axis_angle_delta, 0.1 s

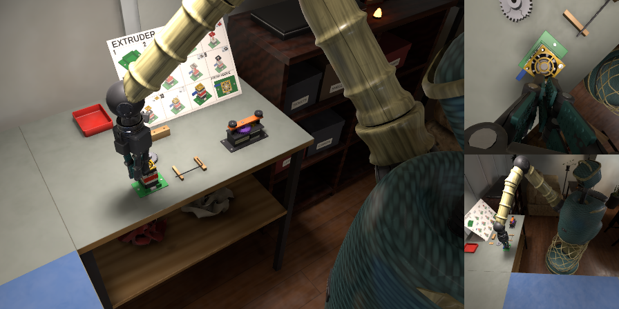R 715 -247 101, 0 0 -100, -95 31 0, 5. Base. Camera 293 447 895, 17 -71 -68, -97 -26 2

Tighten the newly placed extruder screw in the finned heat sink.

position: 0.7 -0.4 -0.3; rotation: 0.00 -0.02 -1.00 29.5; gripper: 0.0
base: 0.0 0.0 0.0
